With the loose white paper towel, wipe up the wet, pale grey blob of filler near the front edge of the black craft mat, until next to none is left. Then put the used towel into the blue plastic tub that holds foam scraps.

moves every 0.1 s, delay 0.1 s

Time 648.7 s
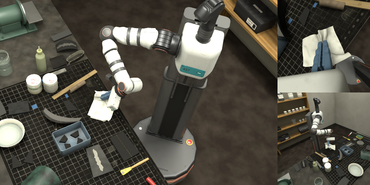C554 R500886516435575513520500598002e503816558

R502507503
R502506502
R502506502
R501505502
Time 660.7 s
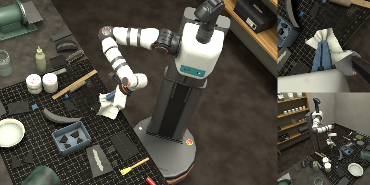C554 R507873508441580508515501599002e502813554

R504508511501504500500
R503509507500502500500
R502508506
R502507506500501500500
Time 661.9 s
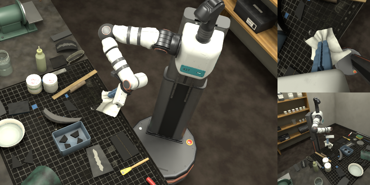C554 R509881517442580513522500597002e501809554

R502504503
R502503503
R502503503
R502504503
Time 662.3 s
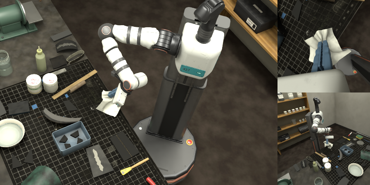C554 R509883519442580513523501597002e501809554

R502504503
R502504503
R502503502
R502502501
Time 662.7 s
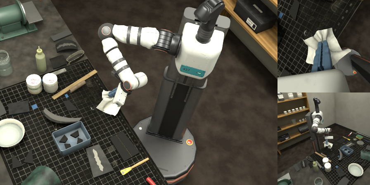C554 R509885521442580513523500597002e501808554

hold
hold
hold
hold
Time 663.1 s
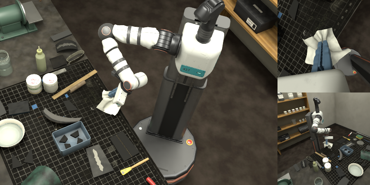C554 R510885521442580513523500597002e501809554

hold
hold
hold
hold
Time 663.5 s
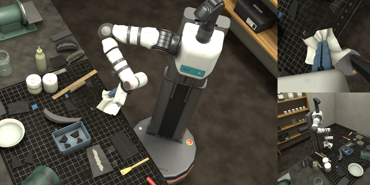C554 R510885521442580513523500597002e501809554

hold
hold
hold
hold
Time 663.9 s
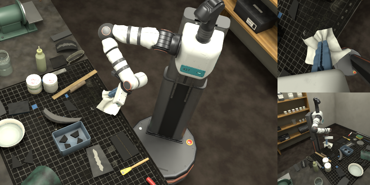C554 R510885521442580513523500597002e501809554

hold
hold
hold
hold
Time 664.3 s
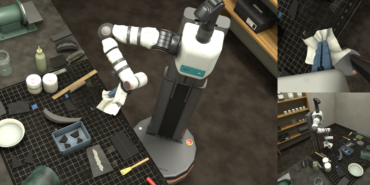C554 R510885521442580513523500597002e501809554

R502496499e499494498
R502488499e499487498
R501481499e499479498
R501478500e499475498
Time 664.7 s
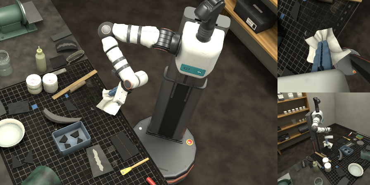C554 R510882521442580513523500597002e501806554

R501480500e500480501
R501486499e500486501
R501494499e500493500
hold
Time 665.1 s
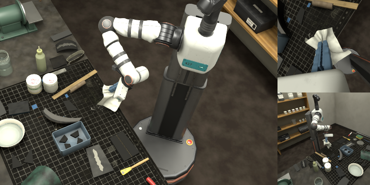C554 R510874521442580513523500597002e501797554

hold
hold
R499495495505497499500
R496491491509494498500
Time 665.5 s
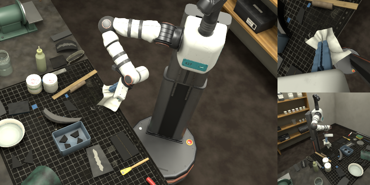C554 R510874521442580514522499597002e501797554

R494490489511492497500
R493489488512490497500
R493490490513489498500
R493493494512488499500
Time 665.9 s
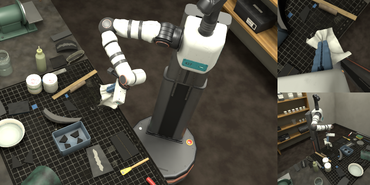C554 R506869516444580521509481598002e502800555

R494496497511487499500
R494497498511487499500
R494497499511487500500
R494498499511487500500
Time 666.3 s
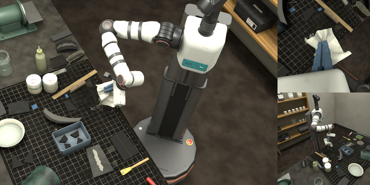C554 R503867515441578523489464593002e503804556

R494499500512487499500
R494499502512488499500
R493500505513489499500
R492502507513490500500
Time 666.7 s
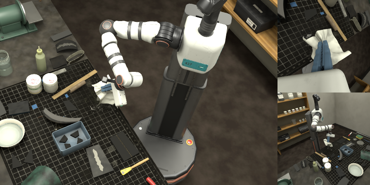C554 R499867516438574526471448581002e503804556

R492503508512491500500
R494502507510492499500
R497501504506495500500
R500500500502499500500
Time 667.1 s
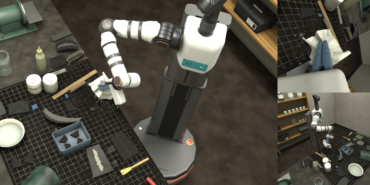C554 R496868520435570529461436566002e502802556

hold
R502500499
hold
hold
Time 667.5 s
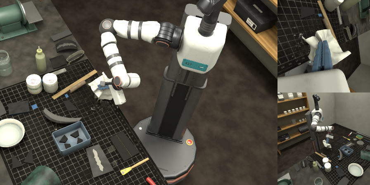C554 R496868520435570530461436566002e502803556

hold
hold
hold
hold
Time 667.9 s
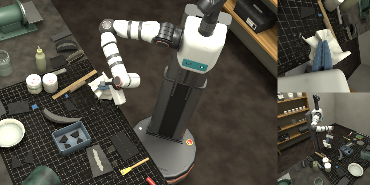C554 R496868520435570530461436566002e502803556

hold
hold
hold
hold
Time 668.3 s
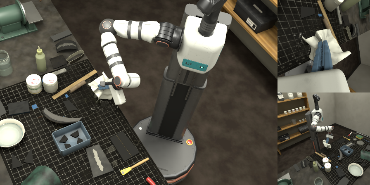C554 R496868520435570530461436566002e502803556

hold
hold
hold
hold
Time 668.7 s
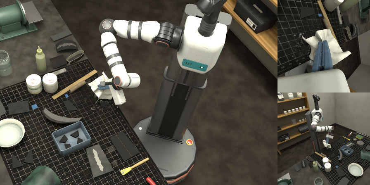C554 R496868520435570530461436566002e502803556

hold
hold
hold
hold
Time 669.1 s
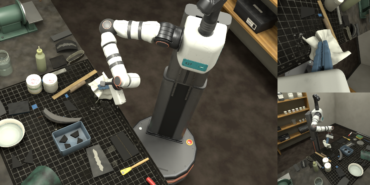C554 R496868520435570530461436566002e502803556

hold
hold
hold
hold
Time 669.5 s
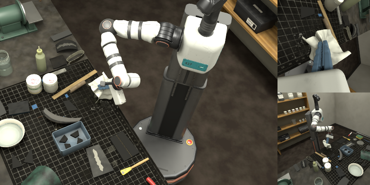C554 R496868520435570530461436566002e502803556

hold
hold
hold
hold
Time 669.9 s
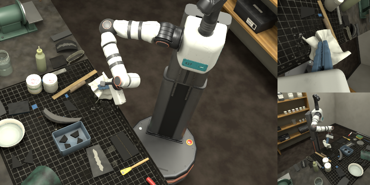C554 R496868520435570530461436566002e502803556

hold
hold
hold
hold
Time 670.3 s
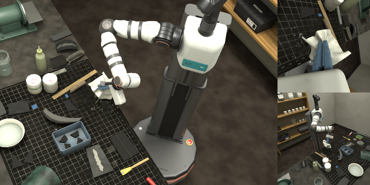C554 R496868520435570530461436566002e502803556

hold
hold
hold
hold
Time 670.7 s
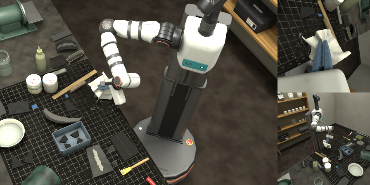C554 R496868520435570530461436566002e502803556

hold
hold
hold
hold
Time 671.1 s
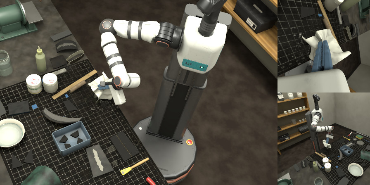C554 R496868520435570530461436566002e502803556

hold
hold
hold
hold
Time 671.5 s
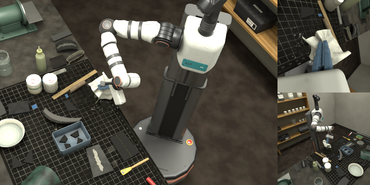C554 R496868520435570530461436566002e502803556

hold
hold
hold
hold
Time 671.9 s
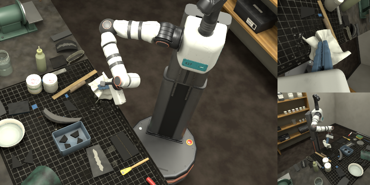C554 R496868520435570530461436566002e502803556

hold
hold
hold
hold
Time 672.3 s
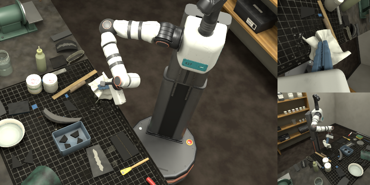C554 R496868520435570530461436566002e502803556

hold
hold
hold
hold
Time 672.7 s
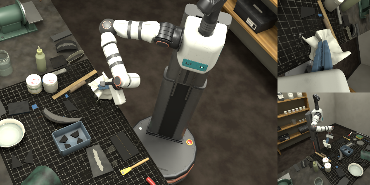C554 R496868520435570530461436566002e502803556

hold
hold
hold
hold
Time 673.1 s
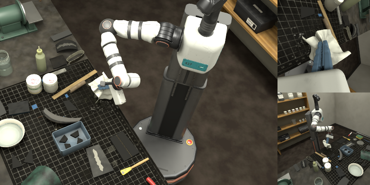C554 R496868520435570530461436566002e502803556

hold
hold
hold
hold
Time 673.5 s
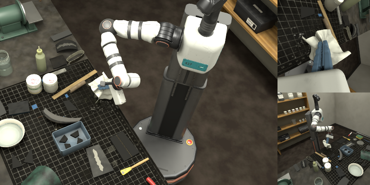C554 R496868520435570530461436566002e502803556

hold
hold
hold
hold
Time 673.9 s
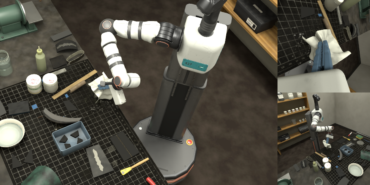C554 R496868520435570530461436566002e502803556

hold
hold
hold
hold
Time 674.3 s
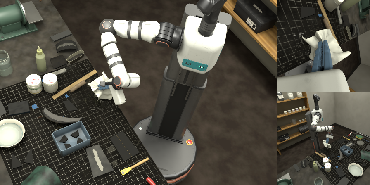C554 R496868520435570530461436566002e502803556

hold
hold
hold
hold
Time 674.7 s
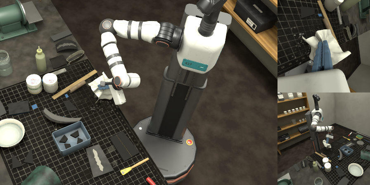C554 R496868520435570530461436566002e502803556

R497499507503500502500
R494500513505501503500
R494503513505501503500
R495506511503500502500
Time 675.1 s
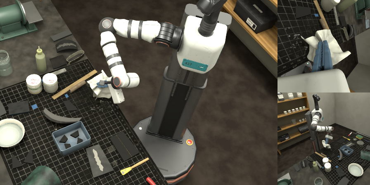C554 R494868524433567534463432563002e502800555

R499510505501499501500
R503512498500498499500
R504512495498498499500
R505511493497498499500
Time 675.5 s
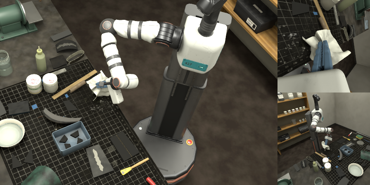C554 R493873525433566533463431561002e503804558

R506510492496498498500
R506510492496498498500
R506509492496498498500
R506508492495499497500
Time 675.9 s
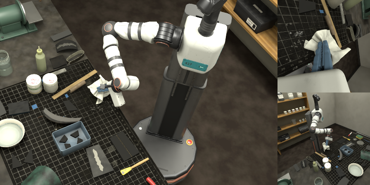C554 R495878522433569528459435564002e505811561

R506508492495499496500
R506508492495500496500
R506508491495500496500
R506508491495500496500
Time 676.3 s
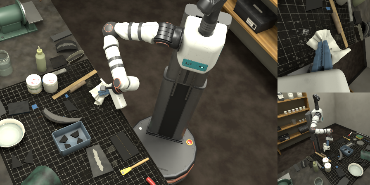C554 R497881519437575522456443569002e506812561

R506508492495500496500
R506507492495500496500
R506507491495500496500
R507507491495500497500
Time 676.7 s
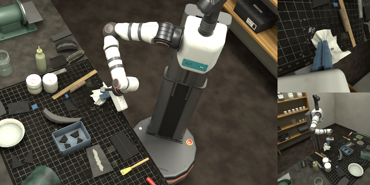C554 R499885515442580516453451573002e507814562

R507507491495500497500
R507507491494500496500
R506506491495500496500
R506506491495500497500
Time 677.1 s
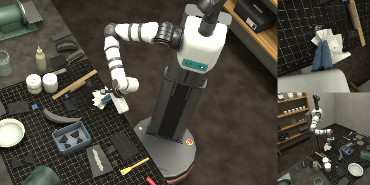C554 R501888512446584509451460577002e508816563

R506505491495500497500
R506505492496500497500
R506504492496500497500
R505503492496500498500
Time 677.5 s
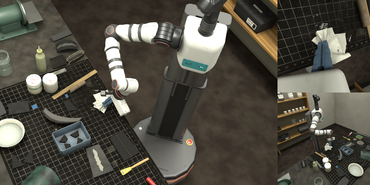C554 R503890508450587504449467580002e509818563

R503502495
R502501498
hold
hold
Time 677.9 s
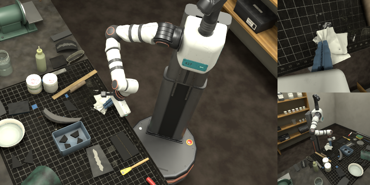C554 R504891506451587501449470581002e510819563

hold
hold
hold
hold
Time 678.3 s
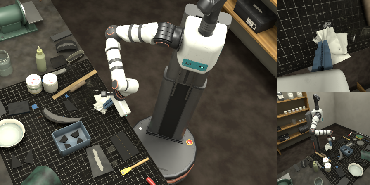C554 R504891506451587501449470581002e510819563

R498493505503499502500
R495487510507499505500
R492482513511500508500
R491479515512500510500
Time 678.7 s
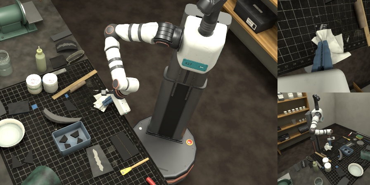C554 R503887509447584507450462578002e508817563

R490477517512501509500
R490476518512502508500
R489476518512502508500
R488477519512503507500
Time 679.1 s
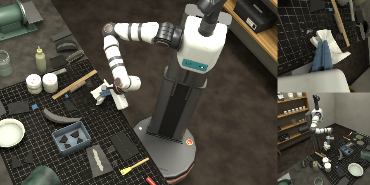C554 R498877517437575522457443569002e506813560

R487479521512503507500
R487482523511502508500
R488487524510502509500
R488492524509501509500
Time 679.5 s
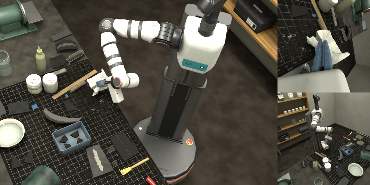C554 R492869527430562536466427560002e502801556

R489496522508500508500
R491499518507500507500
R493503516505500505500
R495506514504501503500
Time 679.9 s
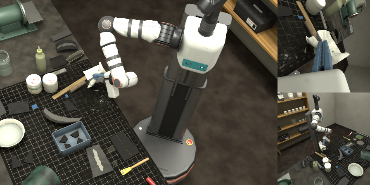C554 R488868536424550542474418551002e501797554

R498509507502502500500
R501512501499503498500
R503513497497503496500
R504513495496502495500
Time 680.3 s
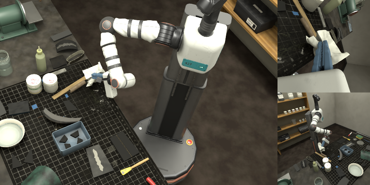C554 R486872539426550546476417550002e502801558

R506511493495500495500
R507510492494499496500
R507510491494499496500
R507510491494498495500
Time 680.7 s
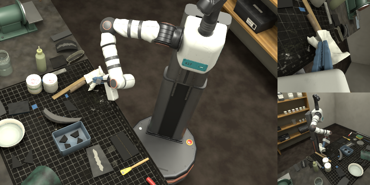C554 R488877536430558541470423557002e503803559

R506509492494498496500
R507509491495499496500
R507509491495499496500
R507508491494499496500
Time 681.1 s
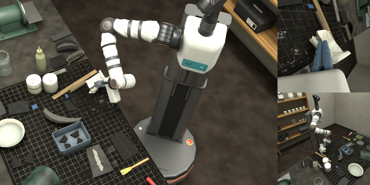C554 R491881532433566535464431563002e503804560

R508508491494499496500
R508508490495499496500
R508508490495499496500
R508508490494500496500
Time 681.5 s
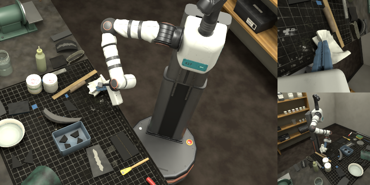C554 R494885528437572528460438568002e504806560

R508508490493500496500
R508508490493500496500
R509508490493500496500
R508507490494500496500
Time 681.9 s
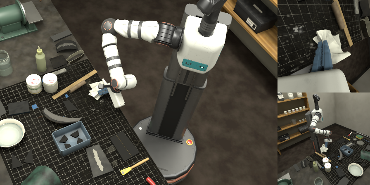C554 R497888524441578520457448574002e505807561

R505504494
hold
R501500499
hold
